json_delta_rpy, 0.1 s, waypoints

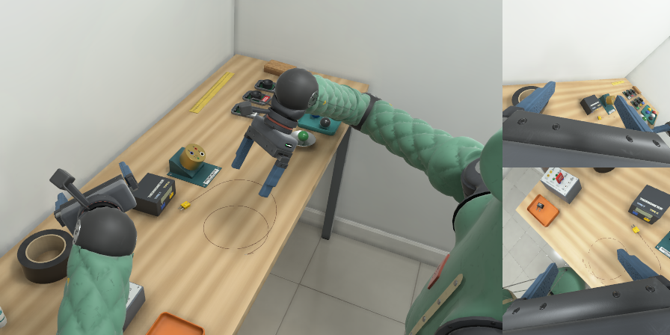R 561 -125 187, 25 46 -85, 81 -58 -8, 110. L 771 112 264, 69 -67 -28, -60 -74 29, 110. Camera 254 610 834, 30 -73 -62, -91 -41 4

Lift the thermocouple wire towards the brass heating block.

{"right": {"position": {"x": -7.2, "y": 16.8, "z": -14.3}, "rotation": {"roll": -4.0, "pitch": 2.0, "yaw": 3.4}}, "left": {"position": {"x": -0.2, "y": 0.2, "z": 0.1}, "rotation": {"roll": 0.0, "pitch": -0.1, "yaw": 0.0}}}
